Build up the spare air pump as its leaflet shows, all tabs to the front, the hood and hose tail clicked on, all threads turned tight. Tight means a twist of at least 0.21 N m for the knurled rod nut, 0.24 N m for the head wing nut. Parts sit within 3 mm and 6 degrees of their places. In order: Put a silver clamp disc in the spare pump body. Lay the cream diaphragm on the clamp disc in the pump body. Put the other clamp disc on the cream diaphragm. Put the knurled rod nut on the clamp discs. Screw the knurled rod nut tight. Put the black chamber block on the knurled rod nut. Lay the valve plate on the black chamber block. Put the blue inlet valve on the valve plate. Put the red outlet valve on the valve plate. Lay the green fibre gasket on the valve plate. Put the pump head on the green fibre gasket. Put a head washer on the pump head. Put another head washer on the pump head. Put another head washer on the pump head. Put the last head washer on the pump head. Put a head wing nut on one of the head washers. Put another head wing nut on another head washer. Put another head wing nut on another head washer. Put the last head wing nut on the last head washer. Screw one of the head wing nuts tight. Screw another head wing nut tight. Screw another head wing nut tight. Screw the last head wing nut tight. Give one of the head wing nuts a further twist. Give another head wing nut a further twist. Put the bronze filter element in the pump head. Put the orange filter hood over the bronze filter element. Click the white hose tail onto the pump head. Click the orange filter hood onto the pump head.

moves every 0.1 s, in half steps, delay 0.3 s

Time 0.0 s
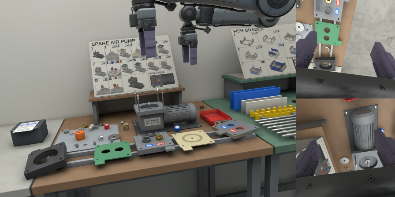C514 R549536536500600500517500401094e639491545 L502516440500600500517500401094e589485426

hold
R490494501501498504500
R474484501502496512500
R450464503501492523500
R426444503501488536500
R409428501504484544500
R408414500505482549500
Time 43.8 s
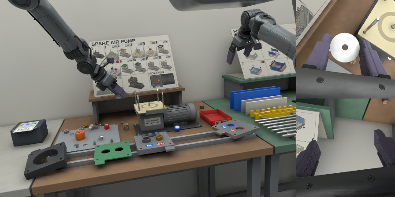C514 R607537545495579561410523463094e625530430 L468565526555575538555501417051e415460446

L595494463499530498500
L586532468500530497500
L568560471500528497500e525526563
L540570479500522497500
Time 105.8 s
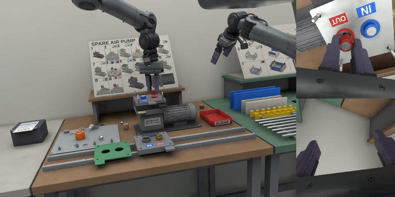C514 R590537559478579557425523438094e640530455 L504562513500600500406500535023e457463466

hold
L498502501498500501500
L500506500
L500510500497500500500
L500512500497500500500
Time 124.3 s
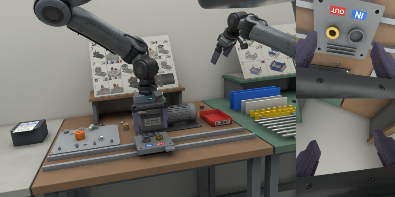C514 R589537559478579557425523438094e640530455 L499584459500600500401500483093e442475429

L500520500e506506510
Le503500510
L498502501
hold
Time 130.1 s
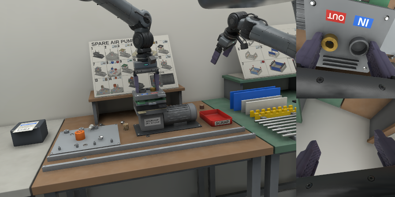C514 R590537559478579557425523438094e640530455 L498560512499600500402499483077e455455465

hold
hold
L500500500500500500510
L500500500500500500509
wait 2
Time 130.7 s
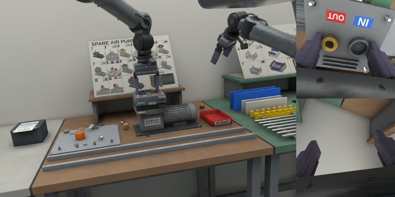C514 R590537559478579557425523438094e640530455 L498562512500600500401499483077e455456465

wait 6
L500502500
hold
hold
hold
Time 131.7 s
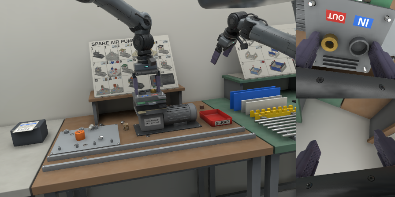C514 R589537559478579557425523438094e640530455 L498562512500600500401499483086e455456465

hold
L500492497
L502482493500506500500
L503472479503518500500
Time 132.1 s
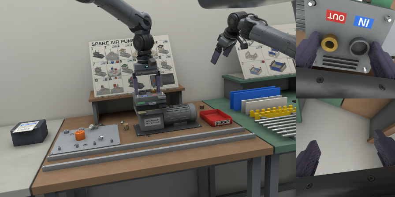C514 R589537559478579557425523438094e640530455 L498562512500600500401500483086e455456465

L503466461507534502500e478470474
Re501500502 L505470441510552502500e469466461
L508476430511566504500e463472453
L509482424512570505500e466478450
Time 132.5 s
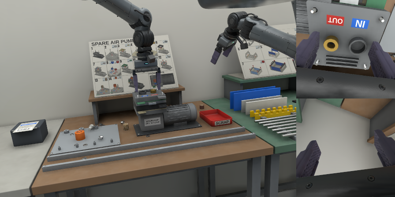C514 R590537560478579557425523438094e640530455 L498557509499600502400499493086e453454463

L507484428514572507500
L505488432511572509500
L505492438512572511500
L504496446513572512500
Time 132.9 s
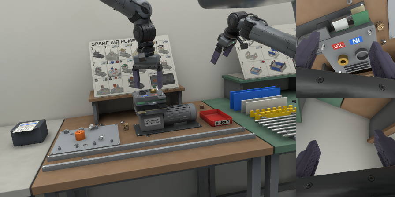C514 R589537559478579557425523438094e640530455 L500552494499599512409494541086e446448454

L502502451513572515500e476526439
L499506459513572518500e475532434
L499510464514572520500e481540422
L497516471513570521500e482540421
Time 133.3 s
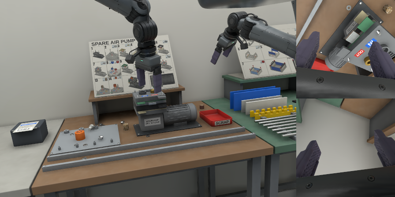C514 R589537559478579557425523438094e640530455 L501551481499598522445481582086e441447442

L496520477513568521500e490528424
L495522488514564522500e493522427
L495526494512562524500e495524433
L494534500511560525500e500522448
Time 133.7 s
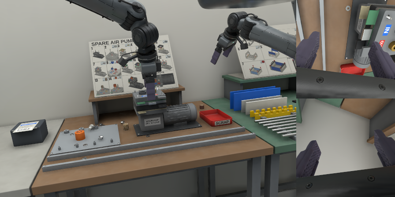C514 R589537559478579557425523438094e640530455 L500554473499595532498468595086e436455426

L492540506512562526500e502522459
L490544513513562528500e504524473
L491552521515562530500e507540478
L491558529514564532500e514556480
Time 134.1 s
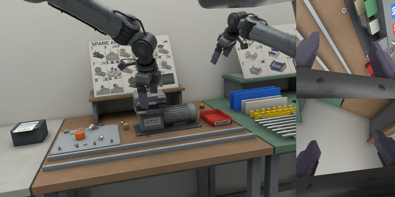C514 R589537559478579557425523438094e640530455 L499560472499591540547465581086e436460413

L488568539514566535500e519566489
L489574549516564537500e519562513
L490576553514558535500e520558536
L492568552513550531500e521552537
